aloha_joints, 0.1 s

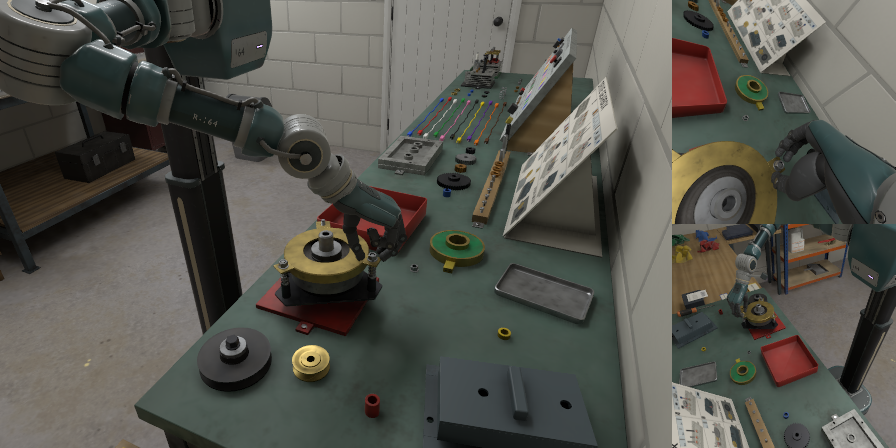R joints 87 74 -112 106 83 -30 -2, 504 -274 122, -1 0 -100, 82 57 -1, 21, tips 15 28 124, 24 65 126, 6 65 126, -10 40 66, -22 39 59. Torso joints 825. Base. Camera 713 -849 534, -37 78 -51, 91 42 -2
[1.520, 1.288, -1.959, 1.844, 1.449, -0.517, -0.028, 0.22, 0.015, 0.028, 0.124, 0.024, 0.065, 0.126, 0.006, 0.065, 0.126, -0.010, 0.040, 0.066, -0.022, 0.039, 0.059, 0.825, 0.000, 0.000, 0.000]

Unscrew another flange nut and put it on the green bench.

[1.401, 1.302, -1.831, 1.929, 1.034, -0.607, 0.543, 0.22, 0.015, 0.029, 0.124, 0.024, 0.065, 0.125, 0.006, 0.065, 0.126, -0.010, 0.040, 0.066, -0.021, 0.039, 0.059, 0.825, 0.000, 0.000, 0.000]
